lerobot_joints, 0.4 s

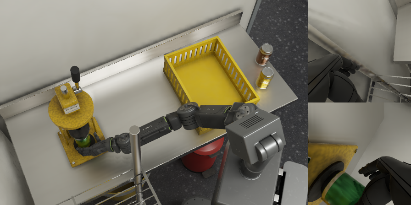R joints 43 15 -63 64 -18 -28 -15, 695 -76 980, 85 -40 -34, 36 92 -17, 81, tips 13 -9 104, 18 84 106, 3 88 105, -11 89 102, -24 87 86. L joints 63 68 -53 94 67 -68 23, 575 395 1192, 0 0 -100, -100 0 0, 81, tips 13 10 103, 18 -89 104, 3 -90 105, -11 -90 102, -24 -88 86. Torso joints 897. Camera 234 460 2556, 14 -46 -88, -95 -31 1
{"right_j1.pos": 42.9, "right_j2.pos": 15.5, "right_j3.pos": -62.5, "right_j4.pos": 63.9, "right_j5.pos": -18.2, "right_j6.pos": -28.2, "right_j7.pos": -15.1, "right_grip.pos": 100, "right_thumb_x.pos": 12.8, "right_thumb_y.pos": -9.5, "right_thumb_z.pos": 103.6, "right_index_x.pos": 18.0, "right_index_y.pos": 84.3, "right_index_z.pos": 105.8, "right_middle_x.pos": 3.2, "right_middle_y.pos": 88.1, "right_middle_z.pos": 105.4, "right_ring_x.pos": -10.6, "right_ring_y.pos": 88.8, "right_ring_z.pos": 102.4, "right_little_x.pos": -23.9, "right_little_y.pos": 86.8, "right_little_z.pos": 86.0, "left_j1.pos": 63.4, "left_j2.pos": 68.2, "left_j3.pos": -53.0, "left_j4.pos": 94.4, "left_j5.pos": 67.1, "left_j6.pos": -68.2, "left_j7.pos": 23.2, "left_grip.pos": 100, "left_thumb_x.pos": 12.7, "left_thumb_y.pos": 10.4, "left_thumb_z.pos": 103.3, "left_index_x.pos": 17.7, "left_index_y.pos": -89.0, "left_index_z.pos": 104.3, "left_middle_x.pos": 3.3, "left_middle_y.pos": -89.5, "left_middle_z.pos": 105.3, "left_ring_x.pos": -10.5, "left_ring_y.pos": -90.1, "left_ring_z.pos": 102.1, "left_little_x.pos": -23.6, "left_little_y.pos": -87.9, "left_little_z.pos": 85.7, "t1.pos": 896.7}

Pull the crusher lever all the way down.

{"right_j1.pos": 39.2, "right_j2.pos": 28.5, "right_j3.pos": -63.3, "right_j4.pos": 94.3, "right_j5.pos": -5.1, "right_j6.pos": -39.3, "right_j7.pos": -16.0, "right_grip.pos": 100, "right_thumb_x.pos": 12.8, "right_thumb_y.pos": -8.5, "right_thumb_z.pos": 104.1, "right_index_x.pos": 17.5, "right_index_y.pos": 86.5, "right_index_z.pos": 105.2, "right_middle_x.pos": 3.3, "right_middle_y.pos": 87.2, "right_middle_z.pos": 105.4, "right_ring_x.pos": -10.6, "right_ring_y.pos": 87.8, "right_ring_z.pos": 102.4, "right_little_x.pos": -24.0, "right_little_y.pos": 86.9, "right_little_z.pos": 85.9, "left_j1.pos": 63.4, "left_j2.pos": 68.1, "left_j3.pos": -53.1, "left_j4.pos": 94.3, "left_j5.pos": 67.0, "left_j6.pos": -68.2, "left_j7.pos": 23.3, "left_grip.pos": 100, "left_thumb_x.pos": 12.7, "left_thumb_y.pos": 10.4, "left_thumb_z.pos": 103.3, "left_index_x.pos": 17.7, "left_index_y.pos": -89.0, "left_index_z.pos": 104.3, "left_middle_x.pos": 3.3, "left_middle_y.pos": -89.5, "left_middle_z.pos": 105.3, "left_ring_x.pos": -10.5, "left_ring_y.pos": -90.1, "left_ring_z.pos": 102.1, "left_little_x.pos": -23.6, "left_little_y.pos": -87.9, "left_little_z.pos": 85.7, "t1.pos": 897.4}
